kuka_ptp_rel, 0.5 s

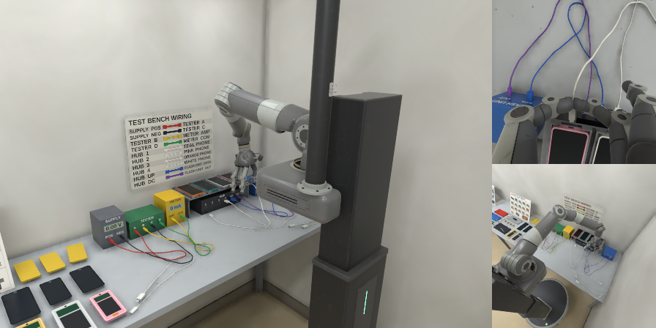R joints -7 76 -52 74 -109 -72 55, 634 -265 112, -15 -8 -99, -12 99 -6, 0, tips 0 -13 158, 30 94 176, 0 6 161, -30 95 176. Torso joints 877. Base. Camera -559 854 721, 71 -64 -30, -67 -74 1

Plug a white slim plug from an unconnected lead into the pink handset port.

PTP_REL {A1 -1.62, A2 1.65, A3 -1.50, A4 -1.94, A5 -1.64, A6 0.43, A7 2.30}
